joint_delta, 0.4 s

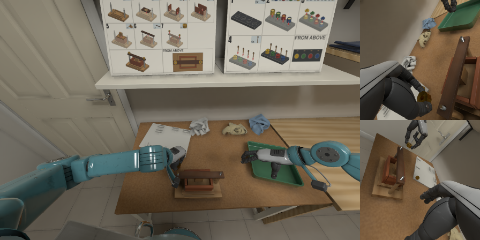R joints 57 70 -72 109 95 -46 -37, 413 -265 192, 0 0 -100, 42 91 0, 96, tips 15 -12 123, 21 106 124, 4 106 125. L joints 41 35 -69 129 18 -82 54, 374 69 177, 1 0 -100, -92 40 -1, 11, tips 15 -28 124, 16 -64 125, 6 -45 62. Torso joints 384. Base. Head 11 43. Camera 125 15 685, 72 13 -68, 18 -98 0

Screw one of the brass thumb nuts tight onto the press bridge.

L475497475524459485521489t502482495i502517494m500500501 B500500500
